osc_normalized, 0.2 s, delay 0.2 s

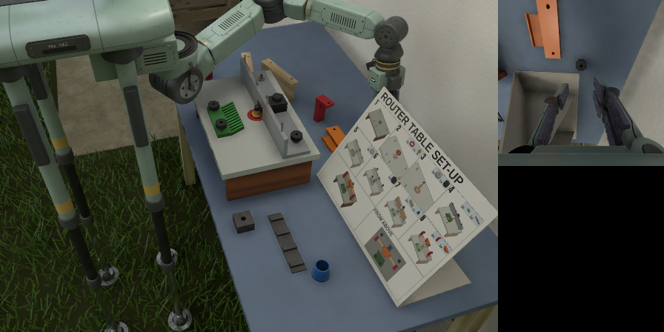R 783 -174 147, 2 -18 -98, 100 8 0, 42. Base. Camera 89 -1094 1030, 21 67 -71, 95 -30 1

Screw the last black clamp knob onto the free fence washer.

[-0.002, 0.000, -0.182, 0.000, 0.000, 0.000, 0.30, 0.000, 0.000, 0.000]
